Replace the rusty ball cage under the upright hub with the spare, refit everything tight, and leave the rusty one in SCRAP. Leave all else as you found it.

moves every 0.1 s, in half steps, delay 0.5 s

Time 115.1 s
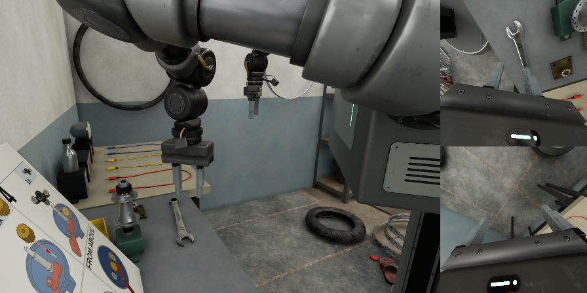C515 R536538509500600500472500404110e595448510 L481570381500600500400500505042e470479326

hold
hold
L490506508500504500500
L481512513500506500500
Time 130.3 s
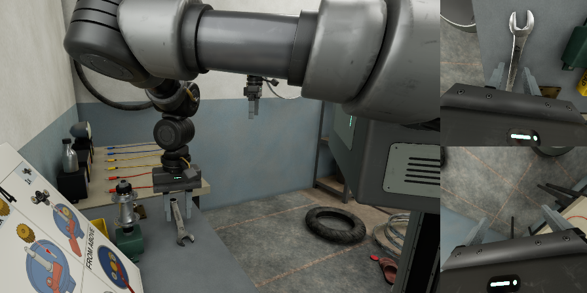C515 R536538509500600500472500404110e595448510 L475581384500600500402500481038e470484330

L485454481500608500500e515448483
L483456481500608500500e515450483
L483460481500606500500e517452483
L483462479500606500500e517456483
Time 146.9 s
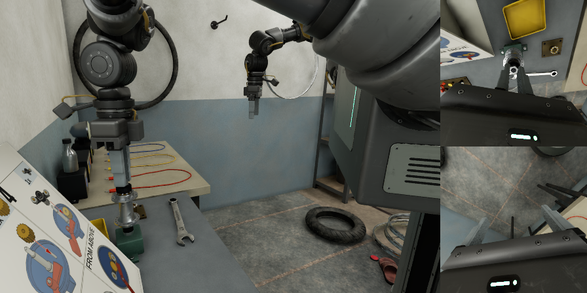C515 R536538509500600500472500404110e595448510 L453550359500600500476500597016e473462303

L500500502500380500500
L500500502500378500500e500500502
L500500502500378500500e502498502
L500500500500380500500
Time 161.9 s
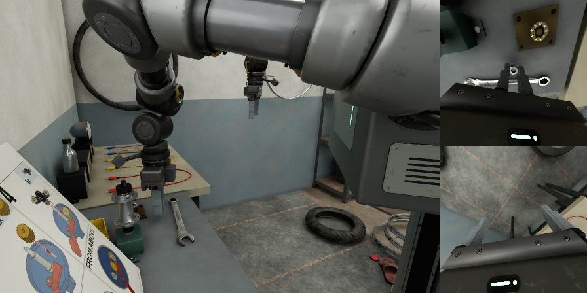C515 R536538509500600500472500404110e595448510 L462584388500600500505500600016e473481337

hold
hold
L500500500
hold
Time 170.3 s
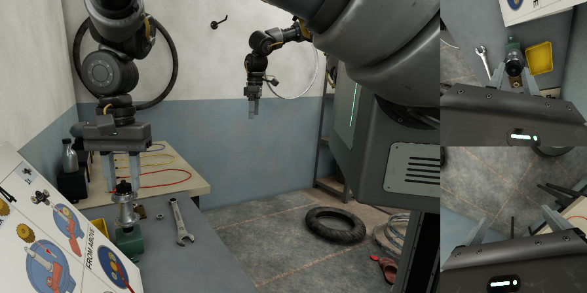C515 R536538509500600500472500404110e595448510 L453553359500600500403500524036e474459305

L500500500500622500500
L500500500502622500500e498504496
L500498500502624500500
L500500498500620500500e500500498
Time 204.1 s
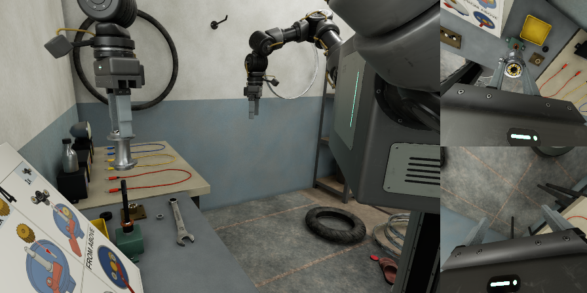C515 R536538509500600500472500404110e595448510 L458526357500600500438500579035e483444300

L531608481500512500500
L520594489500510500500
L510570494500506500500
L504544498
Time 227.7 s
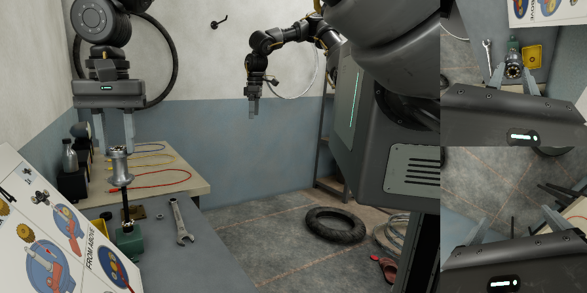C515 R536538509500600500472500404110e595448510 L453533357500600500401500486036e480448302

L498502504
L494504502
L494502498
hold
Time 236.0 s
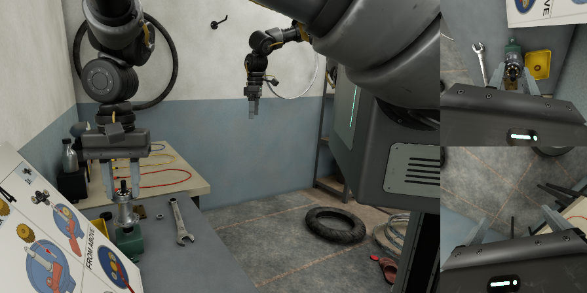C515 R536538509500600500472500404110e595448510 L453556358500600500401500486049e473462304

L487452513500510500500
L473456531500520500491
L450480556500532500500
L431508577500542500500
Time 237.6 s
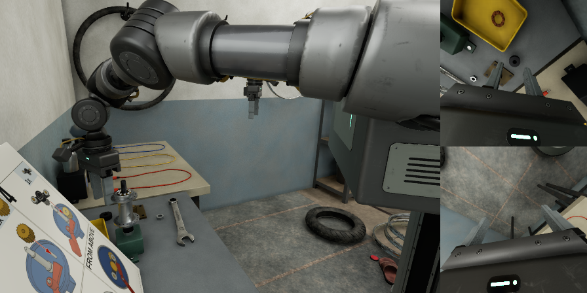C515 R536538509500600500472500404110e595448510 L427577387500600500422500563043e476492348

hold
L502512500
L502522500
L500524500
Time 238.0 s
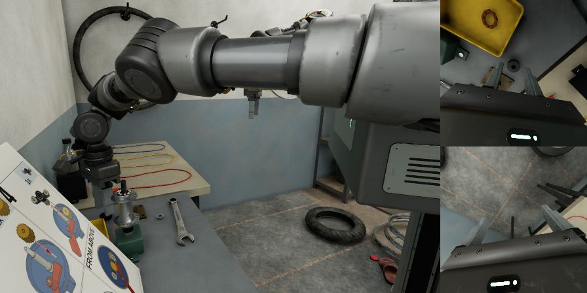C515 R536538509500600500472500404110e595448510 L427581387500600500425500566043e476494349

L500520498
L500510498
hold
L500500500
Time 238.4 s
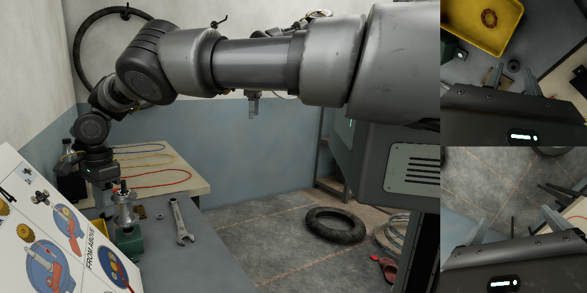C515 R536538509500600500472500404110e595448510 L428583387500600500425500566043e476496349

hold
L500500500500500500460
L500500500500500500460
L500500500500500500460
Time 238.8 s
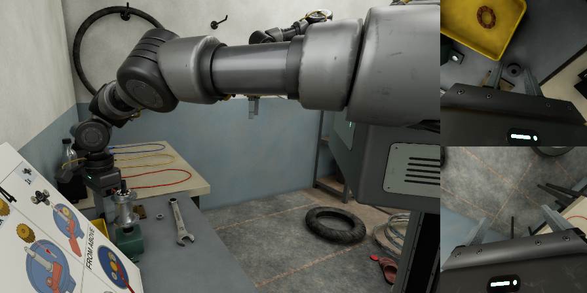C515 R536538509500600500472500404110e595448510 L427586387500600500424500566043e476498349

L500500500500500500467
hold
hold
hold
hold
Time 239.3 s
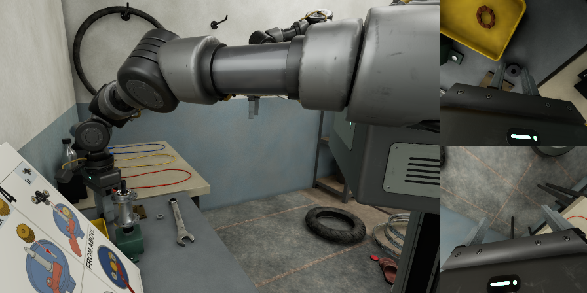C515 R536538509500600500472500404110e595448510 L427586387500600500424500566027e476498350

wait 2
L502478496500490500500
L508456492500474500500
L519430479500446500500
L533416465500422500500
L540408456500404500500e478420407
L544412452500396500500e492408414
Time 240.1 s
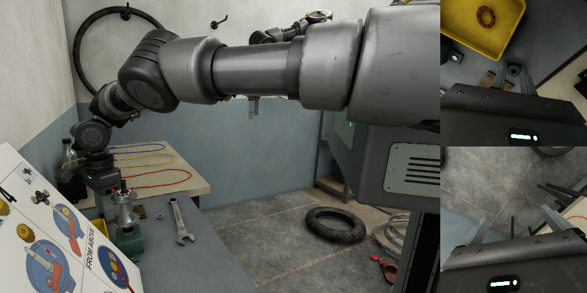C515 R536538509500600500472500404110e595448510 L428585387500600500423500564027e476497349

L548416448500392498500e499414418
L552420446500390498500e505422420
L552426444500392498500e513424422
L555430440500396498500e521422425
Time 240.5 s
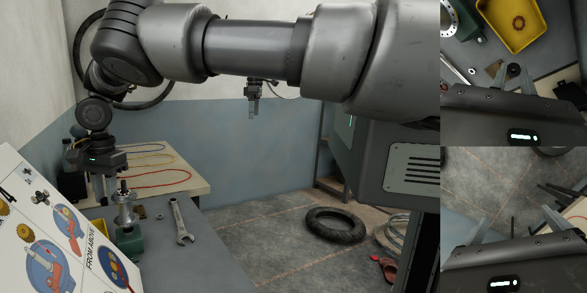C515 R536538509500600500472500404110e595448510 L433568381499600500401499516027e471483334

L552446444500416498500e519444431
L546466452500436498500e513470440
L531494469500458498500
L515514485500476498500
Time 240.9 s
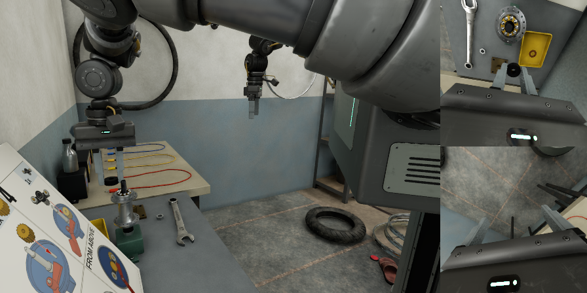C515 R536538509500600500472500404110e595448510 L443551370499600500419499441027e472466316

L504516494500488498500
hold
L502500500
hold
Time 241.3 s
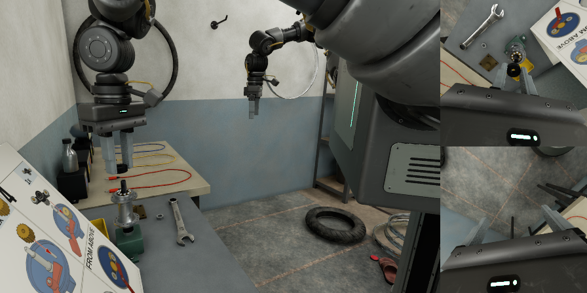C515 R536538509500600500472500404110e595448510 L453543360499600500456500410027e475458304

hold
hold
L500502498
L502504498
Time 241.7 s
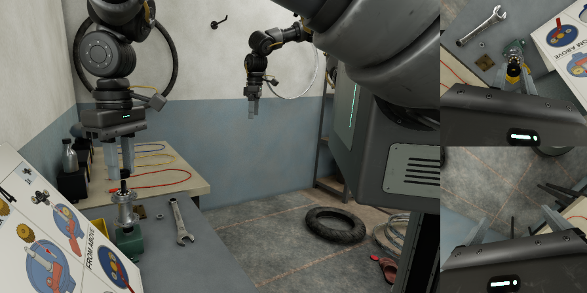C515 R536538509500600500472500404110e595448510 L453546359500600500461500408027e474460303

L502504498
L500504498
hold
L500502500
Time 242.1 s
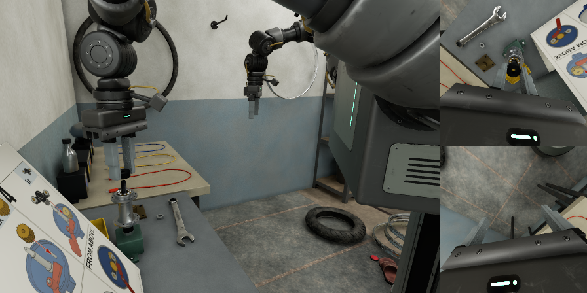C515 R536538509500600500472500404110e595448510 L453546359500600500461500408027e474460303

L502502500
L502502502
hold
L498502500
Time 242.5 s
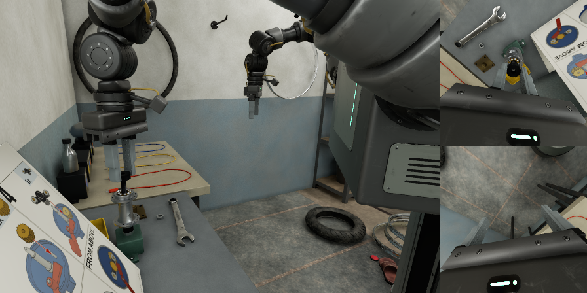C515 R536538509500600500472500404110e595448510 L453547359500600500461500408027e474460303

hold
L500502498
L502504498
L502508500
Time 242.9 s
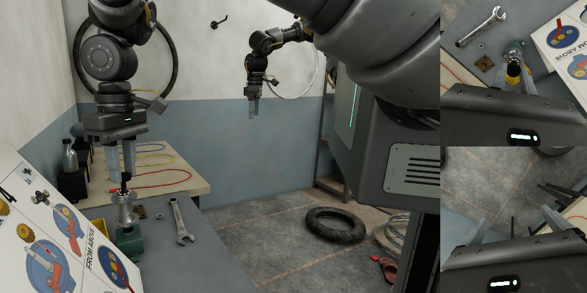C515 R536538509500600500472500404110e595448510 L454547359500600500461500408027e474461303

L502510500
L502512500
L500512498
L500512498
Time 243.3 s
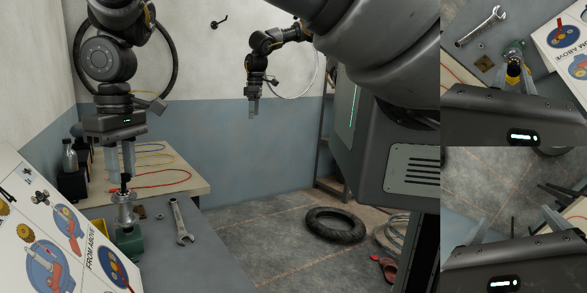C515 R536538509500600500472500404110e595448510 L453548359500600500461500408027e473461303

L502510500
L502508500
hold
L502502500
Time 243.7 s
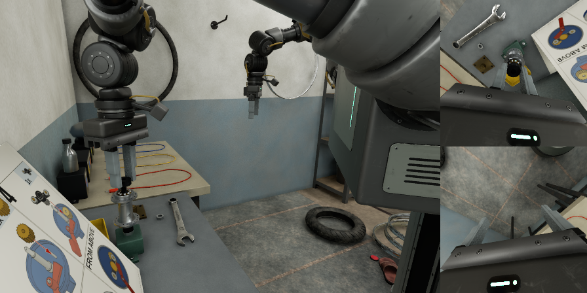C515 R536538509500600500472500404110e595448510 L453550359500600500461500408027e473463303

hold
L502500498498500500500
hold
hold
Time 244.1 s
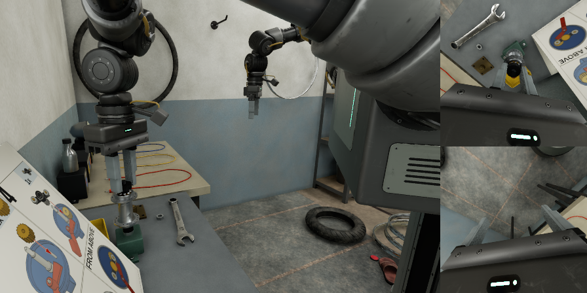C515 R535538509500600500472500404110e595448510 L453552359500600500461500408027e472464303

L502500498498548500500
L500500498498596500500e508482508
L500500498498618500500
L500500498498620500500
L500500498500620500500e510478510
L500500498500620500500
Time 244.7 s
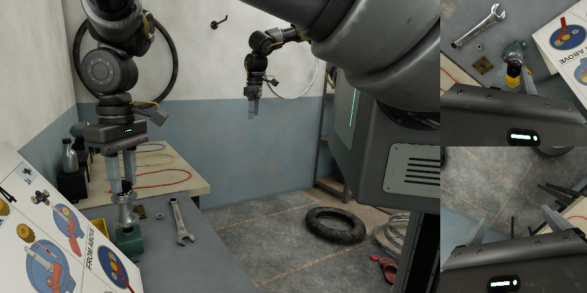C515 R536538509500600500472500404110e595448510 L453552359500600500450500413027e472464303

L498500498500620500500
L498500498500618500500
L498500500500616500500e504492506
L498500500500620500500
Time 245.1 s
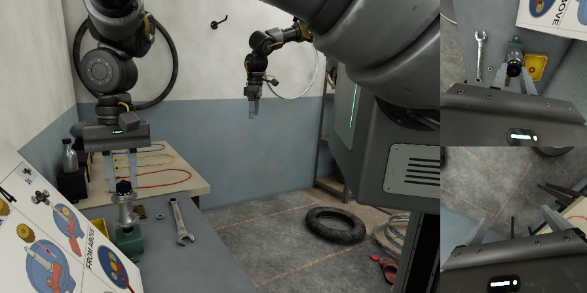C515 R536538509500600500472500404110e595448510 L453552359500600500402500481027e474459305

L498502500500620500500e498502502
L498502500500618500500
L498502500500618500500e498504498
L500502502500620500500
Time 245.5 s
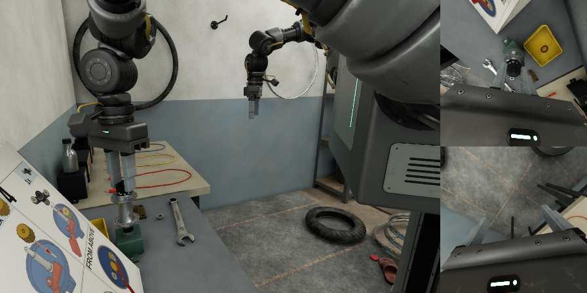C515 R536538509500600500472500404110e595448510 L453552359500600500422500563027e475457306

L500502502500620500500e498504500
L500502502500618500500
L500502502500618498500e500500500
L500502502500618498500e500502500
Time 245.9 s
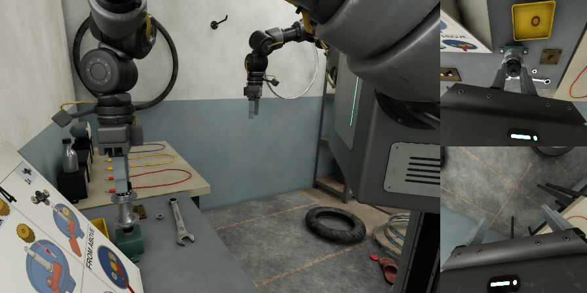C515 R536538509500600500472500404110e595448510 L453552359500600500498500600027e475456307

L502502502500618498500
L502502502500618498500e498504500
L502502502500618498500
L502502500500618498500e496506498
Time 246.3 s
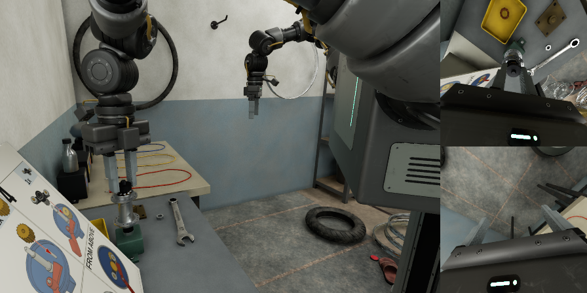C515 R536538509500600500472500404110e595448510 L453552359500600500575501566027e476456307

L502502500500618498500
L502502500500616498500
L502502500500596498500
L502502500498568498500
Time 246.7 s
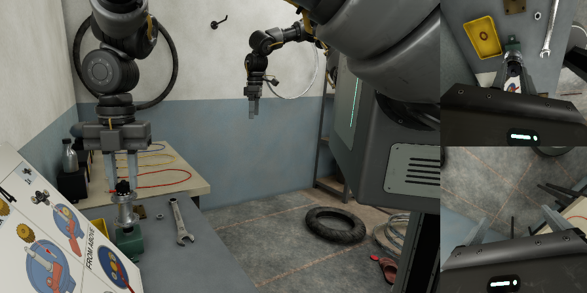C515 R536538509500600500472500404110e595448510 L453552359499600500599501485027e476456307

L502502500498536498500
L502502500498514498500
hold
hold
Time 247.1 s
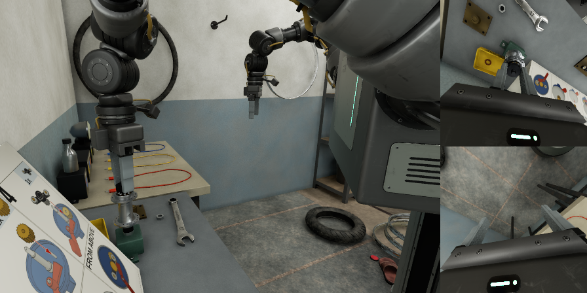C515 R536538509500600500472500404110e595448510 L453552359499600500558501419027e476454307

L502502500498498500510
L502502500498498500509
hold
hold
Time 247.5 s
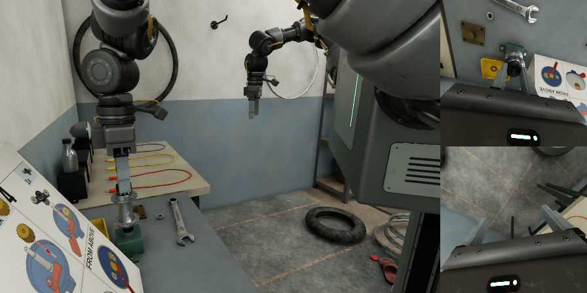C515 R536538509500600500472500404110e595448510 L453552359500600500543500410027e477454308

L500498500500492500500
L500498500500450500500
L500500500500406500500
L498500498500384500500
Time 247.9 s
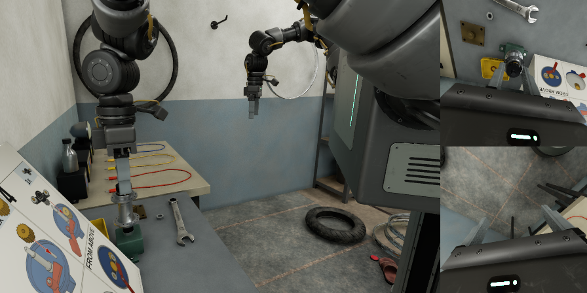C515 R536538509500600500472500404110e595448510 L453553359500600500544500410036e477454308

L498500498500378500500
L500500498500378500500e492518492
L500500498500380500500
L500498500500378500500
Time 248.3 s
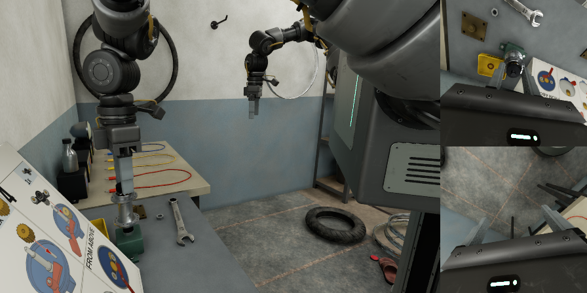C515 R536538509500600500472500404110e595448510 L454552359500600500572500430036e476456307

L500500500500378500500
L500502500498378500500
L498500500498380502500e494514498
L500500500500378502500e502496500
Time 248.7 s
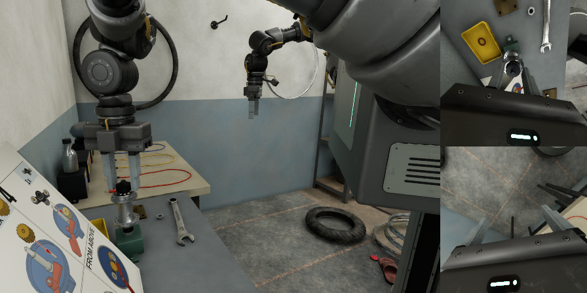C515 R536538509500600500472500404110e595448510 L453553359500600500599500513036e474460305

L500498500500378500500
L502498500500378500500e502494502
L500500500500380500500e502494502
L500500498500378500500
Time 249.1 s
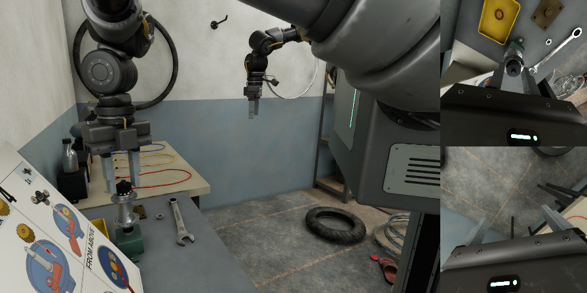C515 R536538509500600500472500404110e595448510 L453553359500600500552500585036e472465304

L500500500500376500500e500500500
L500500500498378500500
L500498500498380500500e502496502
L502500500500380500500e502496500
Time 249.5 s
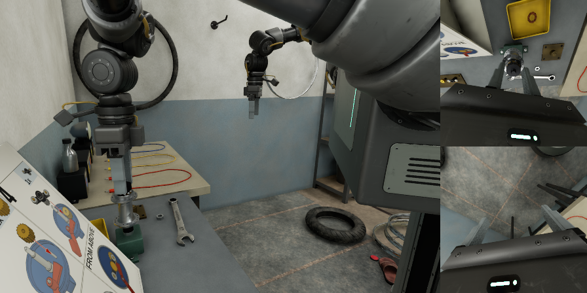C515 R536538509500600500472500404110e595448510 L453552359500600500467500594036e472463304

L500500498500380502500e500498498
L500500500500378500500e500498500
L500500500500376500500
L500498500500378500500e498508498
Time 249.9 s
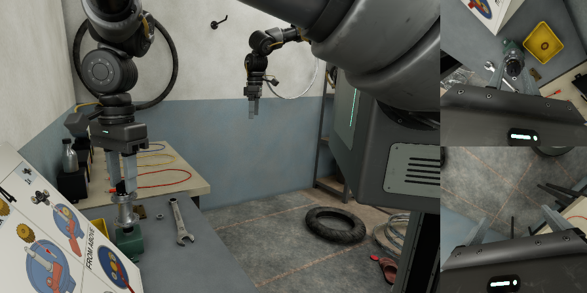C515 R536538509500600500472500404110e595448510 L453552359500600500405500532036e472464304

L500500500500386500488e502498500
L500500500500428500500
hold
hold
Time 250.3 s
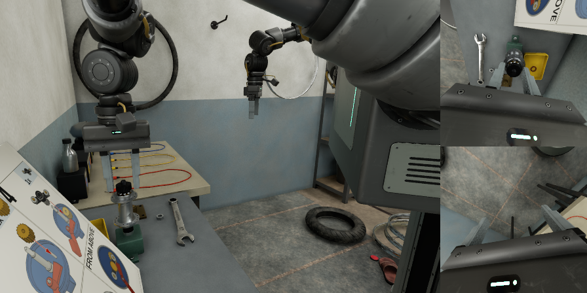C515 R536538509500600500472500404110e595448510 L453552359500600500415500447036e472464304

hold
hold
L502500500500550500500
L502500500500600500500e508480506
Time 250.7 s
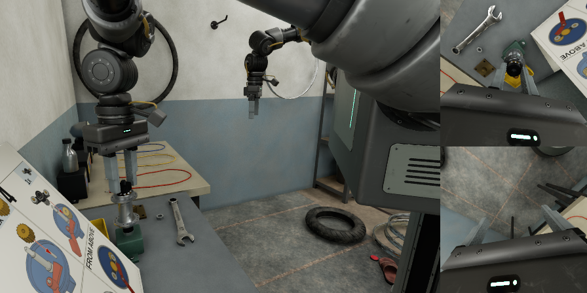C515 R536538509500600500472500404110e595448510 L453552359500600500455500411028e472464304

L502500500500618500500
L502500500500620500500e510476508
L502500500500622498500
L502500500500622498500
L502500500500622498500e512478510
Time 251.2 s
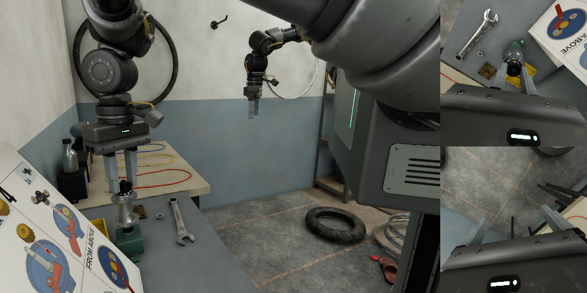C515 R536538509500600500472500404110e595448510 L453552359500600500427500432027e473462304

L502500500500622498500e506490504
L502500500500620498500
L502500500500622498500e498504498
L502500500500622498500
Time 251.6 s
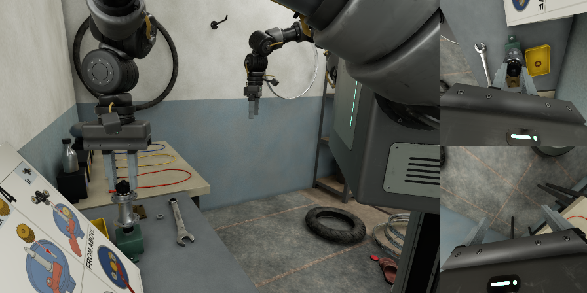C515 R536538509500600500472500404110e595448510 L453552359500600500401500514027e475458306

L500500500500622498500e498502500
L500500500500622500500
L500500500500620500500e500500502
L500500500500622500500e498504500
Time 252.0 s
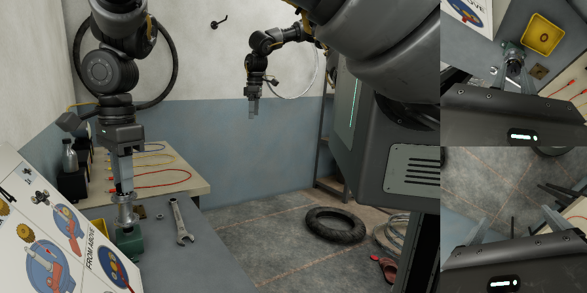C515 R536538509500600500472500404110e595448510 L453552359500600500449500586027e476456306

L500500500500622500500
L502500500500622500500e498504500
L502500500500622500500
L502500500500622500500e498504500
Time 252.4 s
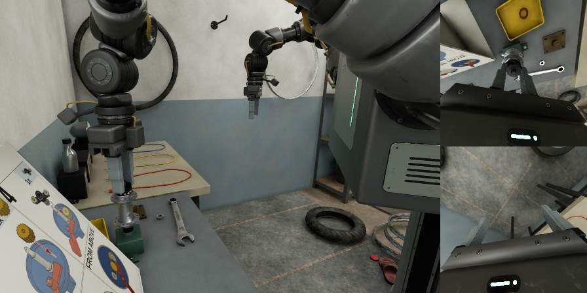C515 R536538509500600500472500404110e595448510 L453552359500600500534500594027e476456307

L502500500500620500500
L502500500500624500500e500502500
L502500500500622498500
L502500500500620498500
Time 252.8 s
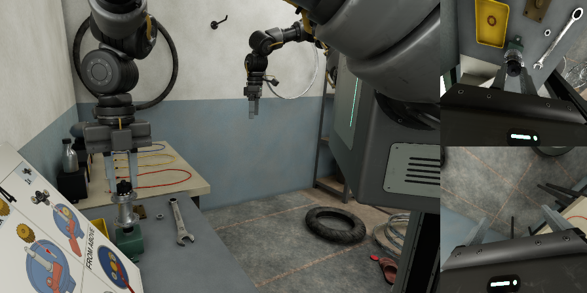C515 R536538509500600500472500404110e595448510 L453552359500600500595500531027e476456307

L502500500500614500500
L502500500500572500500
L502500500500528498500
hold
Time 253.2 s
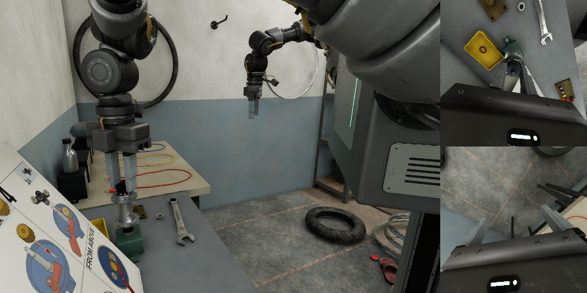C515 R536538509500600500472500404110e595449510 L453552359500600500584500446027e476456307

hold
L502500500500498500510
L502500500500498500509
hold
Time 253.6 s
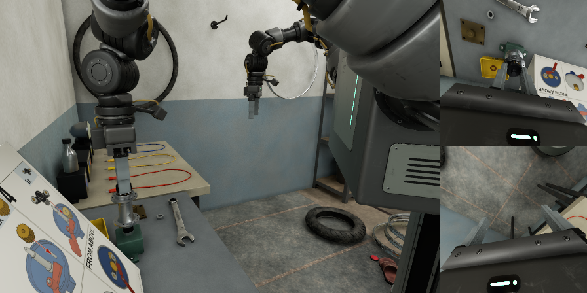C515 R536538509500600500472500404110e595448510 L453552359500600500544500410027e477454308

L500500500
L498500500500492500500
L498500500500450500500
L500500500500406500500
L500500498500384500500
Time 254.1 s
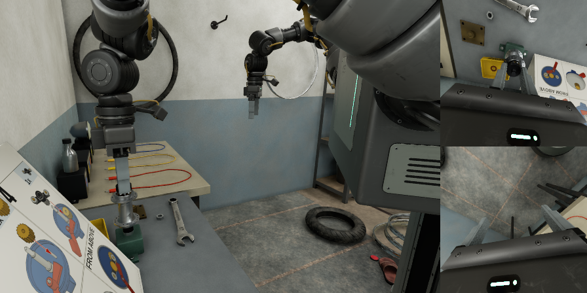C515 R536538509500600500472500404110e595448510 L453553359500600500544500410037e477454308

L500500498500380500500
L500500498500378500500
L500500500498378500500
L500500500498378500500e492516496
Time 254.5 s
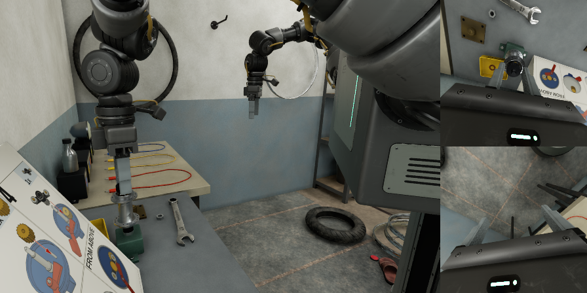C515 R536538509500600500472500404110e595448510 L453553359500600500565500424036e476456307

L500500500500378500500
L500500498500378502500
L500500498500378500500e496512496
L500500500500376500500e502496502
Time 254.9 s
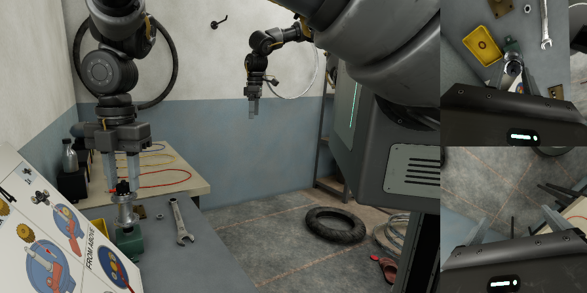C515 R536538509500600500472500404110e595448510 L453553359500600500600500501036e473461305

L500498500498378500500
L502498502498380500500e500498502
L502502500500380500500e500500500
L500500500500378502500e500500500
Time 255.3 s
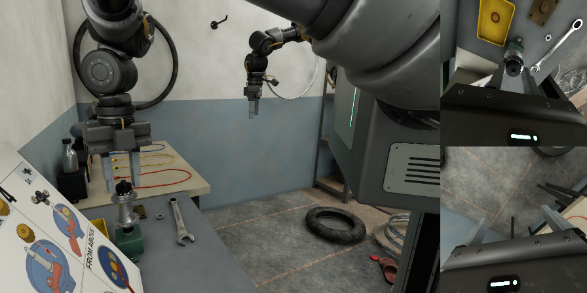C515 R536538509500600500472500404110e595448510 L453553359500600500562500579036e472464303

L500500500500378502500e502496500
L500500500500378500500
L500500500500378500500e500500500
L500500498500378500500e500498502
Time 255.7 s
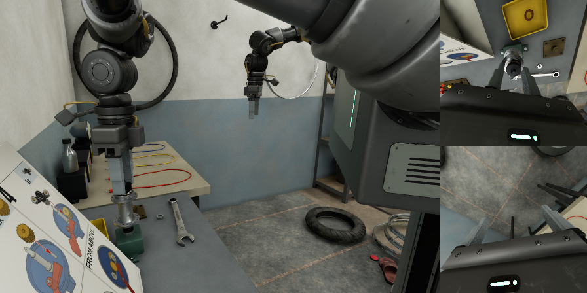C515 R536538509500600500472500404110e595448510 L453552359500600500477501597036e472464304

L500498498500378500500e500500500
L500500500500378500500e500500502
L500500500500378500500
L500500500500378500500e500500502
